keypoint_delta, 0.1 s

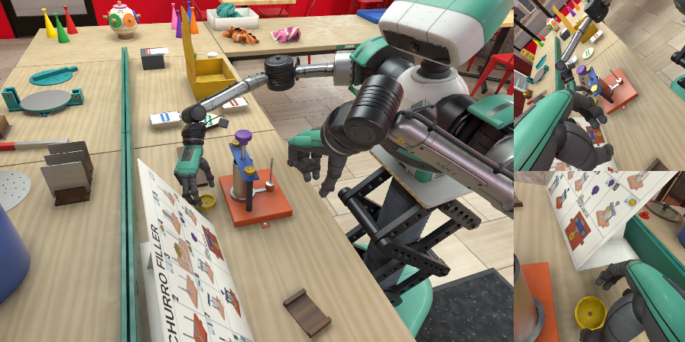R -126 643 708, 31 94 -12, -38 1 -93, 67, tips 15 6 124, 23 88 125, 6 89 125, -10 40 66, -21 39 60. L 120 375 448, 0 100 -1, 33 -1 -94, 30, tips 15 -24 125, 24 -69 125, 7 -69 125, -10 -40 66, -21 -39 60. Base. Camera 690, 2 62 78, 100 -4 0

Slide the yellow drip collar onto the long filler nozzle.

R500504499502500505498500497t500500500i500500500m500500500r500500499l499500499 L500500500502500496499500504t500500500i500500500r500500500l500500500 B500500500
